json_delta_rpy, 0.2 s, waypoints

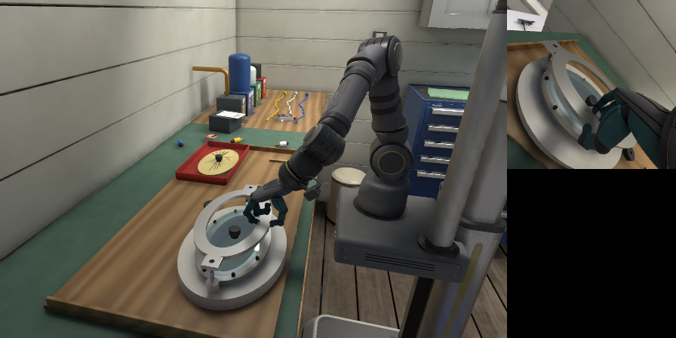R 332 312 100, -1 1 -100, 100 1 -1, 9, tips 14 24 91, 15 55 92, 5 37 53. Base. Camera 214 905 516, 22 -88 -42, -97 -25 1

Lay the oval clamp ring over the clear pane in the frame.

{"arm": {"position": {"x": -1.1, "y": -0.8, "z": -9.5}, "rotation": {"roll": -0.1, "pitch": -1.1, "yaw": 0.0}, "grip": 0.00, "thumb": {"thumb_x": 4.3, "thumb_y": 26.0, "thumb_z": -16.7}, "index": {"index_x": 5.9, "index_y": -26.5, "index_z": -19.3}, "middle": {"middle_x": 0.0, "middle_y": 0.0, "middle_z": 0.7}}, "base": {"forward": 0.1, "left": 0.0, "turn_left": 0.0}}
